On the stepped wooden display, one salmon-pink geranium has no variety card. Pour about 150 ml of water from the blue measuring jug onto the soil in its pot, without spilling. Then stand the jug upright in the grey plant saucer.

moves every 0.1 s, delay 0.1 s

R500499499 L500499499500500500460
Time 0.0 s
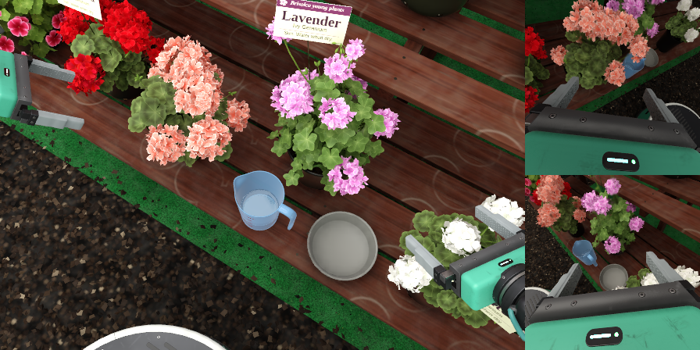C567 R570655295471559575592496538110e591678179 L418664354572567518536486408110e321681295

L502501498501500500460
L505504497501499499460
L511510494502498497460
L518517490504497496466
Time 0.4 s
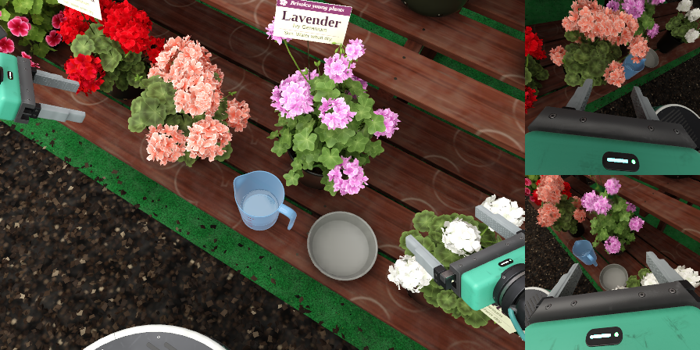C567 R570655294471559575592496538110e591678179 L420667353573565520537487408046e322684293

L526525487505496495500
L532530485506495493500
L535534483507495492500
L536535481507495492500
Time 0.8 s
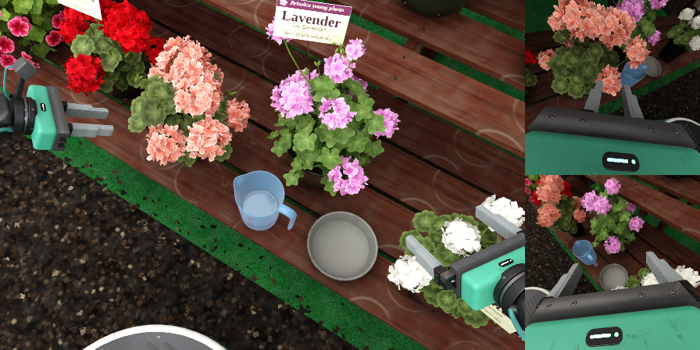C567 R570655294471559575592496538110e591678179 L431677348577558528541490409032e325693288

L536534481507494492500
L536534481507494492500e529544463
L535534482508495492500e533544458
L535535482508495492500
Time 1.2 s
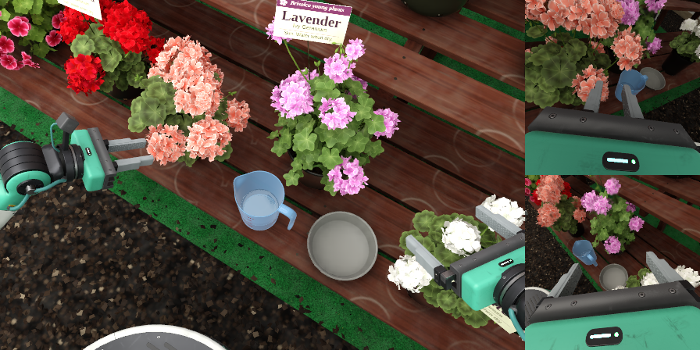C567 R571655294471559575592496538110e591678179 L449694339580543542548495413032e339716270

L535534481507494492500
L536534480507494492500
L535534481508494492500
L535536481507495492500e544520438
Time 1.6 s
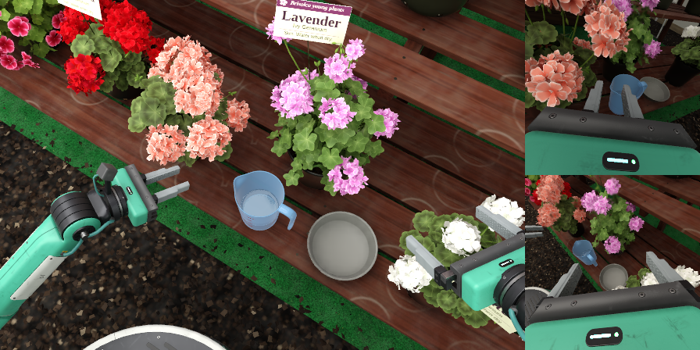C567 R571655294471559575592496538110e591678179 L464708332580528553555499417032e355729247

L534535481507495492500e552516433
L534534481507494492500e553509436
R499499500 L535534481507494491500e547502446
L535534481507495491500e536498462
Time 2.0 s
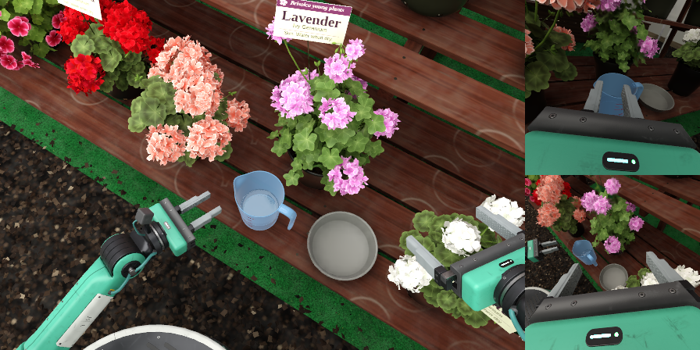C567 R571655294471559575592496538110e591678179 L479723324578512562562500422032e377733221

L534534481507495492500e523499480
L533533482508494492500
L533533482508494492500
L532533482507495492500e503506528
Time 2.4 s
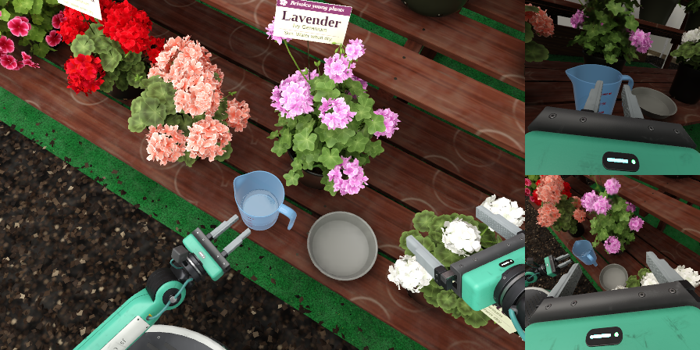C567 R571655294471559575592496538110e591678179 L494738316572496569569501427032e383734219

L529530483506495493500e508506529
L524525486505496494500e514505523
L518517490504497496500e515503514
L511511493503498497500e512502508
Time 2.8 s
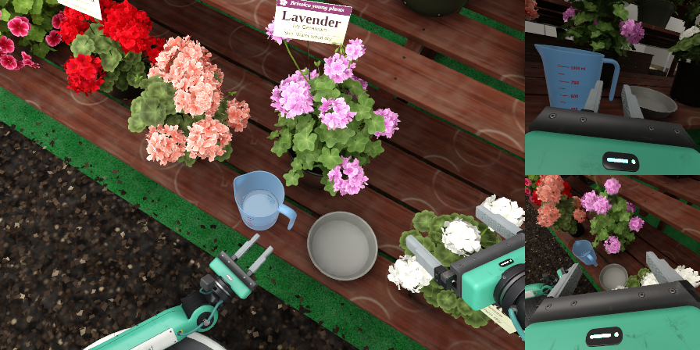C567 R571655294471559575592496538110e591678179 L505749310567484572573501432032e388736229

L505505496e507501504
L502501499
hold
hold
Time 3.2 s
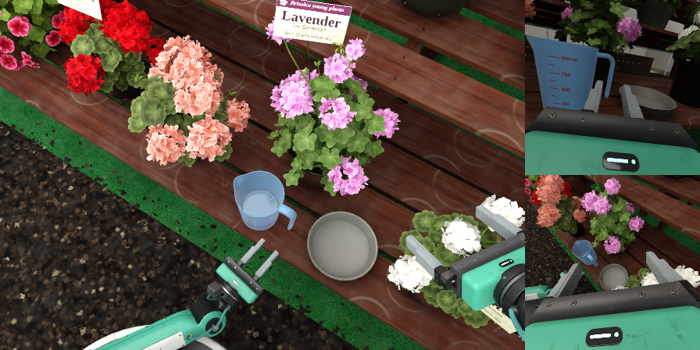C567 R571655294471559575592496538110e591678179 L507750309566482573574500432032e390736230

hold
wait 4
L501499502500499500500
L504499504500497500500
L510498508500494499500
